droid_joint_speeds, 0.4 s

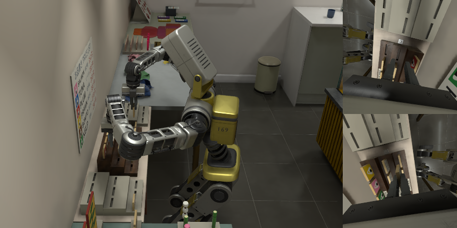R joints 115 36 -101 109 -69 88 -31, 391 -118 177, 0 0 -100, -98 -20 0, 7. L joints 108 53 -94 116 -76 94 -15, 385 198 162, 0 0 -100, 98 20 0, 26. Torso joints 351. Base. Camera -84 1521 1115, 15 -85 -50, -98 -18 3

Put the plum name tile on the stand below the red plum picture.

[0.01, -0.74, 0.10, -0.45, 0.14, -0.04, 0.28, 1.00, -0.01, 0.69, 0.01, 0.40, -0.07, 0.09, -0.28, 0.77, 0.004, 0.000, 0.000, 0.000]
